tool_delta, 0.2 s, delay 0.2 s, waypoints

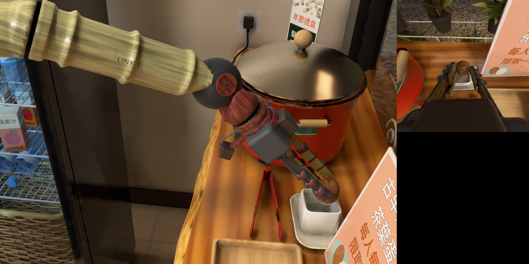R 221 534 603, 70 72 -4, -5 -1 -100, 36. Camera 649, 0 57 82, 100 0 0

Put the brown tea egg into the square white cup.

R498500502500501500494
